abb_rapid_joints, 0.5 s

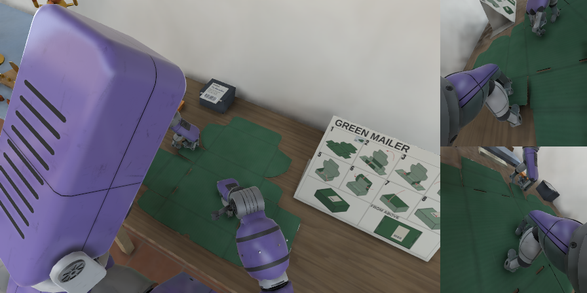R joints 58 35 -38 116 43 -74 3, 479 -77 -2, 1 0 -100, 71 71 1, 24, tips 16 19 106, 17 73 107, 6 44 74, -10 40 66. L joints 83 31 -44 75 73 -75 -41, 597 144 9, -3 7 -100, -40 91 7, 7, tips 14 -17 108, 20 -35 72, 6 -43 74, -10 -40 66. Torso joints 354. Base. Camera 88 -220 788, 58 26 -77, 48 -88 6
T_ROB_R: MoveAbsJ [57.6,34.6,-37.5,116.4,43.2,-73.9,3.3], vmax, fine, tool0;
T_ROB_R: g_MoveTo 24.5;
T_ROB_R: Set_thumb [16.2,19.1,106.1];
T_ROB_R: Set_index [16.5,73.4,106.9];
T_ROB_R: Set_middle [6.1,43.6,74.1];
T_ROB_R: Set_ring [-10.0,40.1,65.6];
T_ROB_L: MoveAbsJ [82.7,31.4,-44.3,74.5,73.1,-74.7,-41.0], vmax, fine, tool0;
T_ROB_L: g_MoveTo 7.2;
T_ROB_L: Set_thumb [14.4,-17.2,107.8];
T_ROB_L: Set_index [19.9,-35.4,71.9];
T_ROB_L: Set_middle [6.3,-43.4,74.2];
T_ROB_L: Set_ring [-9.9,-39.7,65.7];
Set_torso [353.6];
Set_base [0.0,0.0,0.0];

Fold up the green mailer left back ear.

T_ROB_R: MoveAbsJ [57.1,34.5,-37.9,115.3,42.9,-73.0,2.8], vmax, fine, tool0;
T_ROB_R: g_MoveTo 26.8;
T_ROB_R: Set_thumb [17.2,19.0,107.1];
T_ROB_R: Set_index [15.5,77.4,110.9];
T_ROB_R: Set_middle [6.1,43.6,74.3];
T_ROB_R: Set_ring [-10.0,39.6,65.8];
T_ROB_L: MoveAbsJ [87.6,29.8,-46.0,77.8,73.2,-77.9,-34.0], vmax, fine, tool0;
T_ROB_L: g_MoveTo 5.2;
T_ROB_L: Set_thumb [16.2,-19.3,106.6];
T_ROB_L: Set_index [19.9,-35.4,72.7];
T_ROB_L: Set_middle [6.3,-43.4,74.3];
T_ROB_L: Set_ring [-9.9,-39.7,65.8];
Set_base [-0.2,0.1,0.0];
